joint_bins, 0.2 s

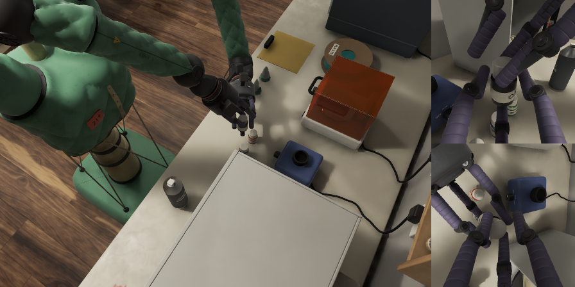R joints -29 34 44 70 -66 15 144, 599 160 948, 48 29 -83, 71 43 56, 31. L joints 30 50 31 76 85 73 44, 598 151 908, 52 -85 0, -74 -45 50, 43. Torso joints 265. Camera 825 -285 1715, -29 38 -88, 85 53 -5

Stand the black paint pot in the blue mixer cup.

128 127 126 130 130 128 126 63 138 124 127 131 119 132 129 107 128
